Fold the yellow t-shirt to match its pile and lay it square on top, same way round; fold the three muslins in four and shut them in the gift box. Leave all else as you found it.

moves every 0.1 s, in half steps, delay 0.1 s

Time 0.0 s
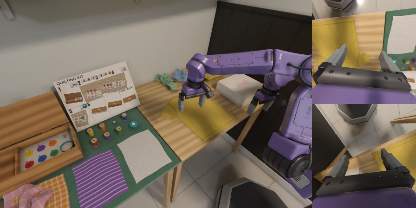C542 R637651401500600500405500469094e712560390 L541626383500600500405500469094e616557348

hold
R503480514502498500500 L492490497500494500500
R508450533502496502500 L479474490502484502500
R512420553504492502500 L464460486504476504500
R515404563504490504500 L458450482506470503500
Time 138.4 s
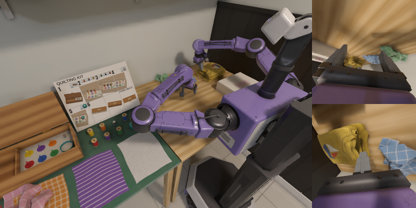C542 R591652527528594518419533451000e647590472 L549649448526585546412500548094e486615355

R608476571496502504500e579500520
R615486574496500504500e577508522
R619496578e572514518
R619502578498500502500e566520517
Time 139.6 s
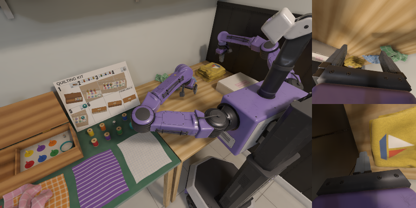C542 R639658558522596514418526450000e672600480 L549649448526585546412500548094e486615355

R507570505
R498560500
R489542493
R483526488
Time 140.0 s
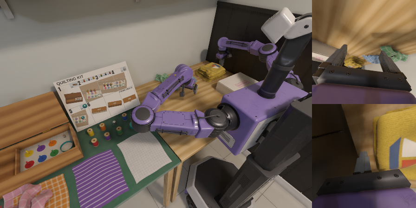C542 R641669559522597513417526450000e672605481 L549649448526585546412500548094e486615355

R478512484
R476504484
R476500484
R476500484
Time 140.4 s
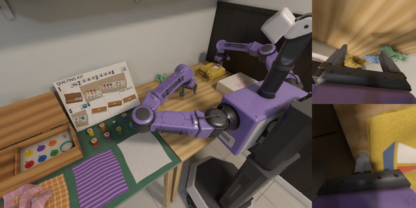C542 R638671557522597513418526450000e671604481 L549649448526585546412500548094e486615355

R478500486
R481500488
R487500491
hold
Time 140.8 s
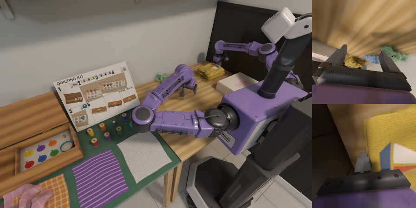C542 R635671555522597513418526450000e671604481 L549649448526585546412500548094e486615355

hold
hold
R513498509500500502530
R526492515
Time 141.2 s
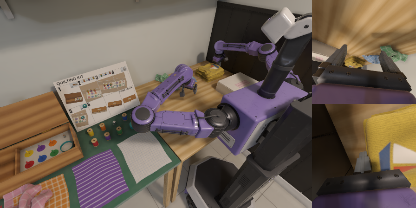C542 R634671555522597513417526450000e670603481 L549649448526585546412500548094e486615355

R534480520
R532462519
R519436512e504484496
R504412502e499476494
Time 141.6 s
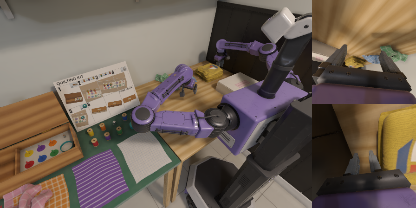C542 R638669557521597513417525450030e672603481 L549649448526585546412500548094e486615355

R481396488
R461390474498500502500
R447394455495500507500
R441398438491500511500
